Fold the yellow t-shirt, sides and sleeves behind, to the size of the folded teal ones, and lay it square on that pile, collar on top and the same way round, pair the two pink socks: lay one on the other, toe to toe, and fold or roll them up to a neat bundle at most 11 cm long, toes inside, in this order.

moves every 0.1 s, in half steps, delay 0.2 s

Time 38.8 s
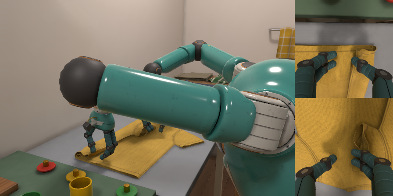C515 R506598495506600497414507550030t500476645i512523647m488523646e558524546 L459597441487599508414485549031t500525645i512477646m488477647e469524363

R526496485498500496500e504492498 L520496490496500491500
R524494486498500496500 L519496488496500493500
R521492488 L518492491497500495500e504486498
R515490490 L518486491496500497500e505484496
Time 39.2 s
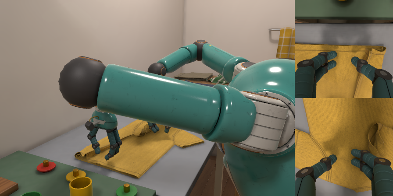C515 R511598492508600495414510550030t500476645i512523647m488523646e559524547 L464597438495600503413494550031t500525645i512477646m488477647e469524363

R514484493 L518480491498500496500
R513478494 L517478489498500496500
R510470493 L515472490498500496500
R508466494 L516470492498500496500
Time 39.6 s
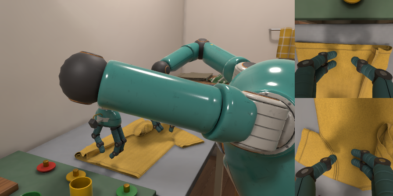C515 R515596490509599494414510550030t500476645i512523647m488523646e561522547 L468594436498600501413497550031t500525645i512477646m488477647e470522362

R505466497 L514472493
R504470498 L511476495
R502476499 L507482496
R500484500 L505488497
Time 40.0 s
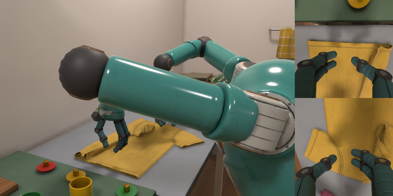C515 R517589489509599494414510550030t500476645i512523647m488523646e563520547 L471588434500600500413500550031t500525645i512477646m488477647e471519360

L504494498
hold
hold
R498500501 L497500499
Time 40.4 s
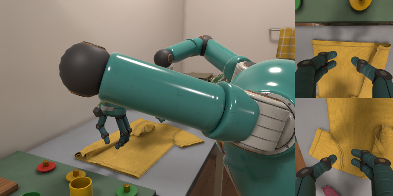C515 R517585488509599494414511550030t500476645i512523647m488523646e563519547 L472585433500600500413500550031t500525645i512477646m488477647e471517359

R495500498 L496500497 B499500498
R491500495 L494500492499498498500 B498500495
R486500494500498500500 L492500488500496500500 B496500492
R478500491500494500500 L488500484500496500500 B495499489
R472500489500494500500e471494487 L483500479500494500500 B494499486
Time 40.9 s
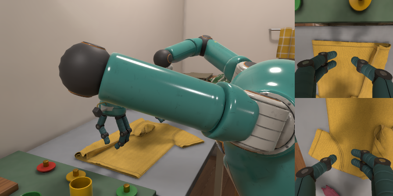C515 R517585488509599494414511550030t500476645i512523647m488523646e564519546 L472585433500600500413500550031t500525645i512477646m488477647e471517359

R467500487500494500500 L480500477500494500500 B493500484
R463500485500492500500 L478500473500492500500 B491500482
R461500484500492500500 L478500469500492500500 B490499480
R459500485501492502500 L477500467500492500500 B490499478
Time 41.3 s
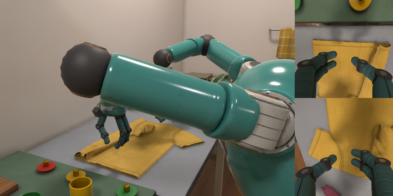C515 R517585489509599494414511550030t500476645i512523647m488523646e565518544 L472585434500600500413500550031t500525645i512477646m488477647e472518359

R456500484501492502500 L475500468498492501500 B490499477
R455500480500490500500 L472500467498490501500 B490500477
R455500482500490500500 L473500469500490500500e505498469 B490500478
R458500483501492502500 L475500468500492500500e506496471 B490499478
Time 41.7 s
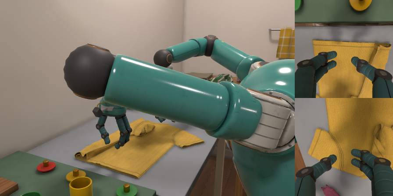C515 R517585489509599494414511550030t500476645i512523647m488523646e569519541 L472585433500600500414500550031t500525645i512477646m488477647e473519359

R461500484501492502500 L477500471500492500500 B490499479
R464500486500492500500 L479500475500492500500 B491499481
R467500487500494500500e471496481 L479500475500494500500 B493500483
R470500488500494500500 L482500478500494500500 B494500486
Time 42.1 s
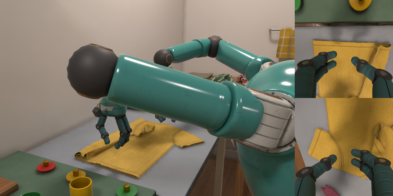C515 R518585489509599494414511550030t500476645i512523647m488523646e572520537 L472585434500600500414500550031t500525645i512477646m488477647e475518360

R476500492 L488500484 B495500488
R484500495500496500500 L492500488500496500500 B496499491
R490500498 L495500494 B497499494
R495500498 L496500497
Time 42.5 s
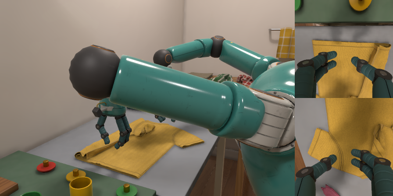C515 R517585488510599494414511550030t500476645i512523647m488523646e575519533 L472585433500600500414500550031t500525645i512477646m488477647e476519359

hold
hold
hold
hold
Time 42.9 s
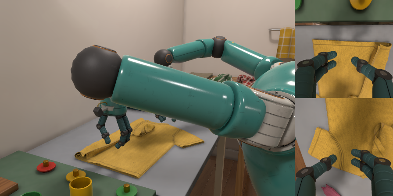C515 R518585489510599494414511550030t500476645i512523647m488523646e576520533 L472585434500600500413500550031t500525645i512477646m488477647e476519360

R507502496t500498500i500502500m500502500 L504502498t500502500i500498500m500498500
R514504493501500502500 L508504494
R525506488 L515506490
R534508483502500504500 L522508487
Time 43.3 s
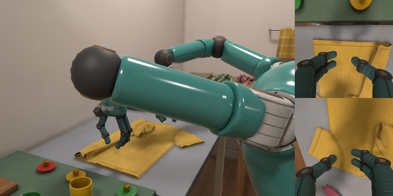C515 R519585488509599494414511550032t500475645i512524647m488524646e576520533 L473585434500600500414500550032t500525645i512477646m488476647e476519359

R541510480502500504500 L526510485
R545510478503500505500 L526510485
R544510476 L526510485
R543510479502500504500 L528510484
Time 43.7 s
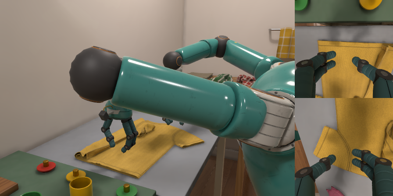C515 R526587485506600496414508550034t500474645i512525647m488525647e579519535 L478587431500600500413500550035t500526645i512475646m488475647e476519357

R545512478502500504500e515490504 L528512484
R545510478503500505500 L528512484
R541510480 L526510485
R538510481501500502500 L522508487
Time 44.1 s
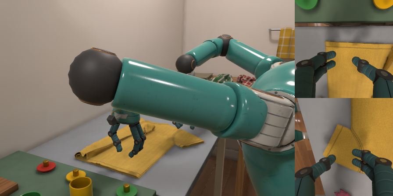C515 R535589480503600498414503550034t500474645i512525647m488525647e583518536 L483589427500600500414500550035t500526645i512475646m488475647e477520354

R529506486501500502500 L517506489
R520504490501500502500 L510506493
L505504497
hold
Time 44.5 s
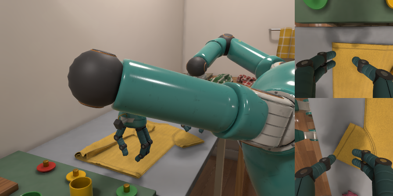C515 R542591477500600499414500550034t500474645i512525647m488525647e585517537 L488591424500600500413500550035t500526645i512475646m488475647e477520352

hold
R500500500
hold
R500504500 L500504500
R500510500 L500508500
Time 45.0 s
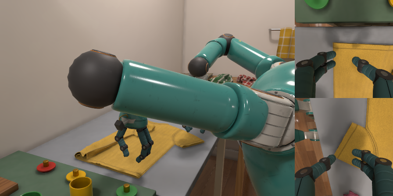C515 R543591476500600500414500550034t500474645i512525647m488525647e585517537 L488591424501600500414500550035t500526645i512475646m488475647e477520351

R501516502 L501516497499500503500
R499520503 L501520497
R499522503502498499500 L501522497
R498522501 L501524497
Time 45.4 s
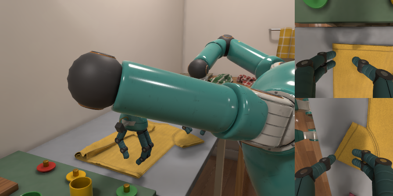C515 R543594477500600500414500550034t500474645i512525647m488525647e585518537 L488594424499600500413500550035t500526645i512475646m488475647e477521352

R498522501 L499524498
R499522503 L499522498e499502503
R501518502 L500516500
R500512500 L500510500
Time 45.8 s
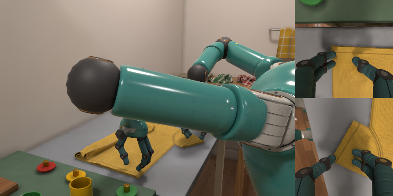C515 R542599477501600500413500550034t500474645i512525647m488525647e583521537 L488599423500600500414500550035t500526645i512475646m488475647e476523352

hold
hold
L500500500
hold
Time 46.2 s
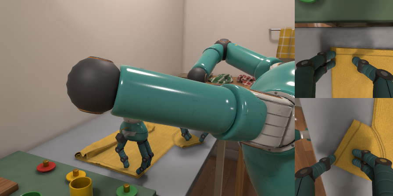C515 R542601477500600500413500550034t500474645i512525647m488525647e582523538 L488601423500600500413500550035t500526645i512475646m488475647e476523353

hold
R500502500 L500502500
R500506500 L500506500
R500506500 L500506500
R500506500 L500506500
R500506500 L500506500
L500506500
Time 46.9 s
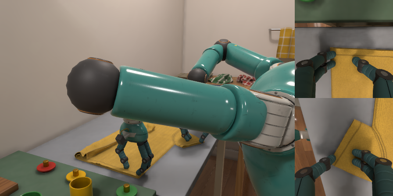C515 R542602477500600500413500550034t500474645i512525647m488525646e582523538 L488602423500600500414500550035t500526645i512475646m488475647e476523353

L500506500
L500508500
R500506500
L500506500
Rm500501501 Lt500499501i500499501m500500501
L500504500
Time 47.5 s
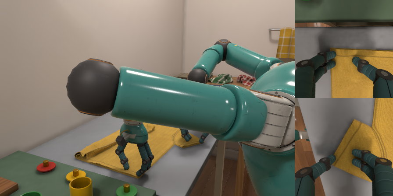C515 R542602477500600501413499550034t500474645i512525646m488525646e582523538 L488602423499600500413500550034t500526645i512476646m488475646e476524353

hold
Li500499500
Ri500501501
Li500498500
Rt500504500i500497501m500497501 Lt500494499i500504500m500505500
R497504504t500505500i500496500m500496500 L496506502
R495506504i500495500m500495500 L493506504t500494500i500505500m500505500
R493506504t500505500i500495500m500495500 L493504504t500495500i500505500m500505500
R493504504t500505500i500496500m500496500 L493506504t500496500i500505500m500505500
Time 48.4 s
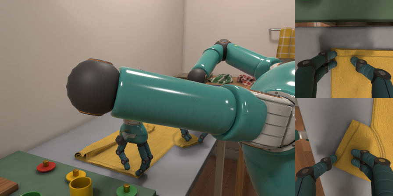C515 R542602477500600501413499550028t500477645i512522647m488522646e582523538 L488602424499600500413499550027t500522645i512478647m488478647e476524353

R494504505i500496500m500496500 L493506504t500495500i500505500m500505500
R494506505t500505500i500496500m500496500 L493506504t500496500i500505500m500505500
R494506505500500500500t500505500i500496501m500497501 L491504504t500496500i500505500m500505500
R492504506i500497501m500497501 L491506504t500496500i500505500m500505500
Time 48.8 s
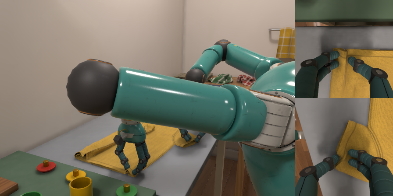C515 R540602478500600500413500550017t500482645i512517646m488516646e582524538 L486602425499600500413499550016t500516645i512483646m488483646e475524353

R492504506t500504500i500497501m500497501 L491506504t500496500i500505500m500504500
R493506504t500504501i500496501m500497501 L493504504t500497501i500504500m500504500
R495506503t500504500i500497501m500497501 Lt500497501i500504500m500504500
Rt500505500i500497501m500497501 L496506502t500497501i500504500m500504500
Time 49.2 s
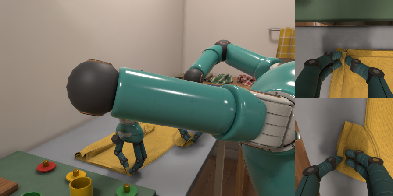C515 R539602479500600500413500550006t500487645i512511646m488511646e582524538 L485602425500600500413500550005t500510645i512489646m488488646e475524354

Rt500505500i500496501m500496501 Lt500496500i500505500m500505500
Rt500505500i500496500m500496500 Lt500496500i500505500m500505500
R500506500t500506500i500495500m500495500 L499506498t500499500i500506500m500506500
R501506502t500502499i500494500m500495500 Lt500501500i500507500m500506500
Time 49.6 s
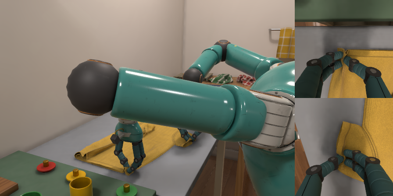C515 R538602479500600501413499550000t500491646i512507647m488507647e582524538 L484602426499600500413499550000t500507646i512491647m488491647e475524354

R501506502i500499500m500494500 Lt500500499i500507499m500507499
Rt500514494i500490496m500491496 Lt500493497i500506497m500506497
Rt500525487i500483491m500484491 Lt500481491i500514493m500513493
R502506499t500533479i500477486m500478486 Lt500472484i500521488m500520488
Rt500532480 L500506500t500470481i500523486m500523487
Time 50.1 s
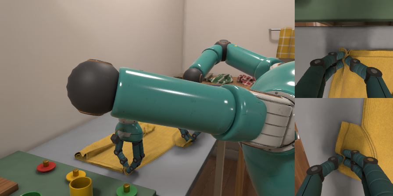C515 R538601479500600501413499550000t500491647i512505647m488504647e582524538 L485602426500600500413500550000t500510646i512495648m488494648e475524354

Rt500531480
Li500523487
hold
R501502502
R499500503 L499502498
R496494502 L499500498499500498500
R493486504 L498498501
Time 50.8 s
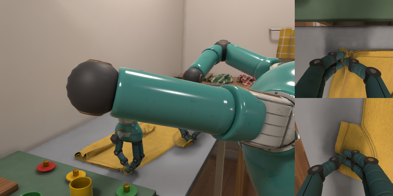C515 R538602479500600500413500550000t500493646i512505647m488505647e582524538 L484602426499600500413499550000t500507645i512495647m488495647e475524354

R489480505499500498500 L496496502498500496500
R488476508 L496492502498500496500
R485472510498500496500 L495490503498500496500t500472482
R481470512 L495490503497500495500
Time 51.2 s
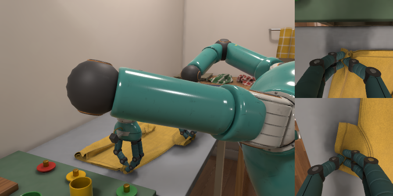C515 R537598480501600500413501550000t500493646i512505647m488505647e582523538 L484601426501600499413501550000t500507645i512495647m488495647e475524354

R477468511496502497500 L493490504496500493500
R478470513498500496500 L494490505496500493500
R474470515497500495500 L492490506496500493500
R472470516497500495500 L491490504496500491500
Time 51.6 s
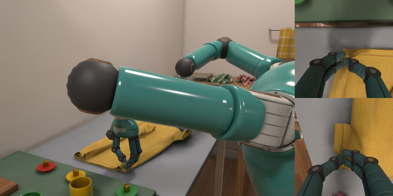C515 R533592483503600498414504550000t500493646i512505647m488505647e583521537 L483599427505600497414506550000t500507645i512495647m488495647e475524355

R469470518497500495500 L489490505493500490500
R465470519497500495500 L489492505493500490500
R461470521496500493500e483492488 L487492506493500490500
R461472521496500493500e482488486 L488492508494500487500
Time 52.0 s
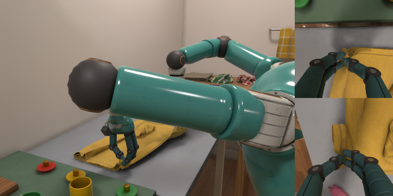C515 R527585486507600496414509550000t500493646i512505647m488505647e582520536 L481597428512599493414514550000t500507645i512495647m488495647e475524358

R462476523496500493500 L487494509494500487500
R464484522496500493500 L486496507494500487500
R466494521496500493500 L487500506491500487500
R467504519496500493500 L487500506491500487500
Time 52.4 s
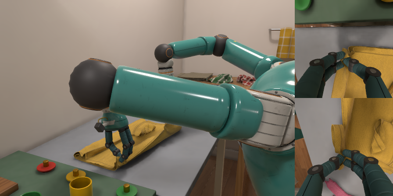C515 R519579491513599492414515549000t500493646i512505647m488505647e577518533 L478595429520597488416523549000t500507645i512495647m488495647e474525363

R469512518496500493500 L487502506492498488500
R472518516496500493500 L487504509494498487500
R474524515496500493500 L487506509493500486500
R474528515496500493500 L487508506493500486500
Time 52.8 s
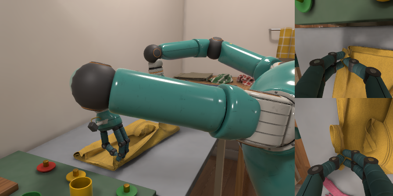C515 R512580495519598489415522549000t500493646i512505647m488505647e572521531 L476595431530594483418534546000t500507645i512495647m488495647e473527368

R474528515496500493500 L487508506492500488500
R476528514496500493500 L487506506493500490500
R476526514497500495500 L490506507495500489500
R476524514497500495500 L490506507495500489500
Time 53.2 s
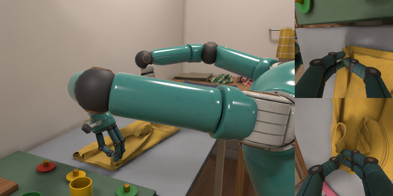C515 R507586498524596486417528548000t500493646i512505647m488505647e566526528 L473597432539589477422545544000t500507645i512495647m488495647e473530375

R478524513497500495500 L489506505495500489500
R478522513497500495500 L489506505496500491500
R478522513498500496500 L491506504496500493500
R479520512498500496500 L491506504495500494500
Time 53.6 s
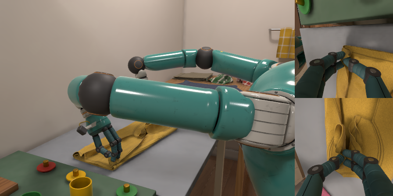C515 R502591500529594483418533547000t500493646i512505647m488505647e560531524 L471598433546585474426553542000t500507645i512495647m488495647e473534381

R483518511 L492506506495500494500
R487516509499500498500 L493504504497500495500
R490512507 L495502503498500496500
R493508504501500497500 L496502502
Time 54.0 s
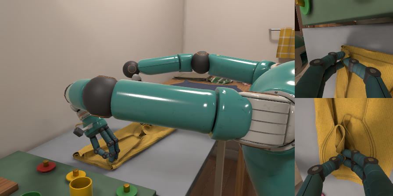C515 R498595503531593482419536546000t500493646i512505647m488505647e555535520 L469599435550582471429558540000t500507645i512495647m488495647e473537386

R495504503
hold
hold
hold
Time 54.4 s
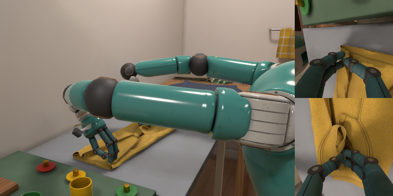C515 R497597503533593481420538546000t500493646i512505647m488505647e553537517 L468600435551581471430559540000t500507645i512495647m488495647e474538388

R496500502
R493500504499500503500
R491500504502500504500
R489498505502500504500
R487498506502500504500 L500500500499500498500
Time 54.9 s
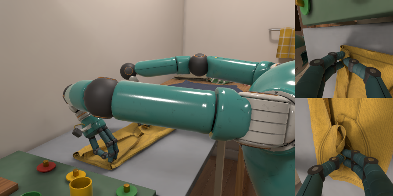C515 R496597504532593481419537547000t500493646i512505647m488505647e553537517 L468600435551581471430559540000t500507645i512495647m488495647e474538388

R487498506503500505500
R487500506
R489498505502500504500
R491500504502500504500
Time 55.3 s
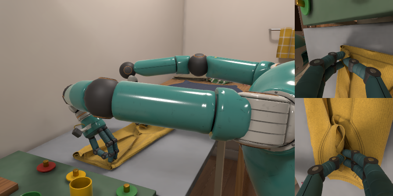C515 R494597505529594483418533547000t500493646i512505647m488505647e552537516 L468600435551581470430559540000t500507645i512495647m488495647e474538388

R494498505502500504500
R495500503
hold
hold
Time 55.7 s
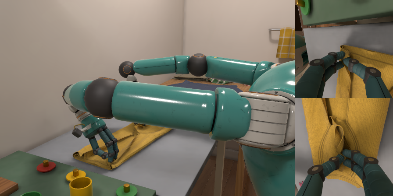C515 R492597506527595484418531548000t500493646i512505647m488505647e551537515 L468600435551581470430559540000t500507645i512495647m488495647e474538388

hold
hold
R501500502501500502500i500477487 L498500501501500502500
R499500503502500504500t500521487i500485492m500486492e505490506 L498500501502500504500t500481489i500514492m500514492
R498498501503500505500t500500496i500504498m500505498e506488508 L496498502504500507500t500501497i500496498m500495498
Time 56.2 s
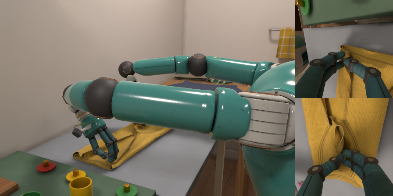C515 R492597506527595484418531548000t500493646i512505647m488505647e551537514 L468600435551581470430559540000t500507645i512495647m488495647e474538388

R498498501504498507500t500483499i500518500m500519500e507490510 L496496502506500508500t500518500i500481500m500481500
R496498502504498509500t500479500i500522501m500522501e511488513 L495496503507502510500t500522501i500479500m500479500
R495500503504500509500t500479501i500520501m500520501 L495498504505502511500t500521502i500480501m500481501
R496504502505500506500t500490500i500509500m500509500 L495500503505500511500t500509500i500491500m500491500
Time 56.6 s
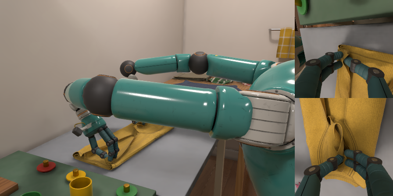C515 R491596507522597487416526548010t500486644i512513646m488513646e553535516 L467599435547584473427554542011t500514644i512486646m488486646e473536386

R495494503504500509500t500498500 L493492504508500512500t500503500m500497500
R497498504504500509500 L495496503507500510500t500499500i500501500
R495498503504500509500 L497496504505500511500m500501500
R495500503506500508500 L495498504505500511500
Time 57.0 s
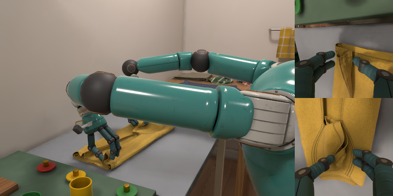C515 R490596508516598490415519549037t500472645i512526646m488526646e555533519 L466598436540589477423546545038t500528645i512473646m488473646e473534383

R495500503506500508500 L495498503504500509500
R498500501504500507500 L496498500504500507500
R498500501 L498498501
L500500500503500501500
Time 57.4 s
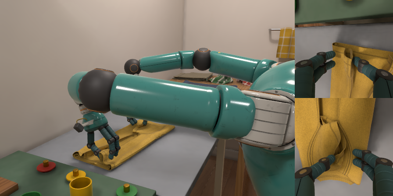C515 R488596508510599494414512549037t500473645i512526646m488526646e557532521 L465598437533592480420539546036t500527645i512474647m488474646e473532380

hold
hold
L500500500
hold
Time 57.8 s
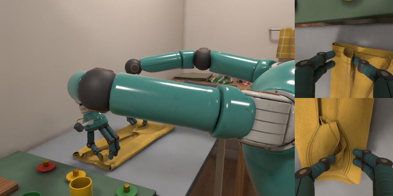C515 R488596508509599495414511549036t500473645i512526646m488526646e557531521 L465598437532593482420537547036t500527645i512474647m488474646e473531379

R499500503502500504500 L498500501503500505500
R497500504503500505500 L496500502505500511500
R495500503504500507500 L491500504508500516500
R492502502506500508500 L489502505510500520500
R491502504507500510500 L487502506511500522500e503480479
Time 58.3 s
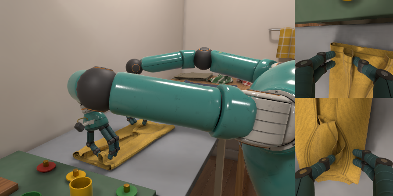C515 R488596509507600496414508550036t500473645i512526646m488526646e558531522 L464598437528595484418532548036t500527645i512474647m488474646e473531378

R490500507505500511500 L486500507511500522500
R488500508505500511500 L484498508510500520500
R486498507505500511500 L483498511508500516500
R484500508504500509500 L480500510509500513500
